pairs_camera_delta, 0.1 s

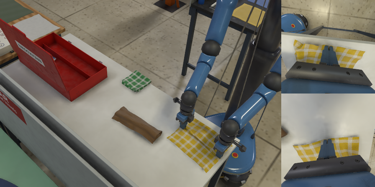R 233 178 1627, -3 69 72, 72 -49 49, 3. L 400 311 1506, -3 69 72, -72 49 -50, 4. Base. Camera 1305, 3 -69 -72

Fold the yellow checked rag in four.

R: position x=+0 y=+2 z=+2 rotation rx=+0.2 ry=+0.1 rz=-0.1 grip=-3 | L: position x=+1 y=+2 z=+3 rotation rx=+0.2 ry=+0.1 rz=-0.1 grip=+3 | base forward=+0 left=+0 turn_left=+0.0
